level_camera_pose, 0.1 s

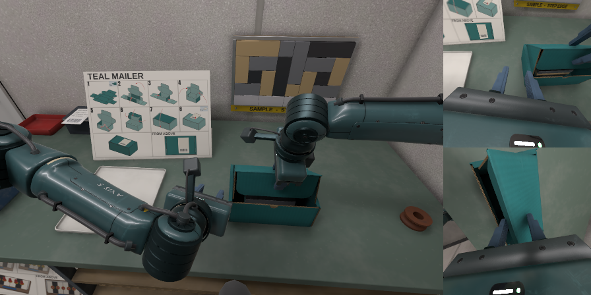R 135 371 348, 2 95 31, 8 -31 95, 41. L -25 372 299, 17 54 83, 96 12 -27, 35. Base. Camera 1384, 0 63 78, 100 0 0
R534593337502595531508469595041 L494593325517554583596512473035 B500500500

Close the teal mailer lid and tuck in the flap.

R534596335502592539508461592052 L488590326519573566590515458035
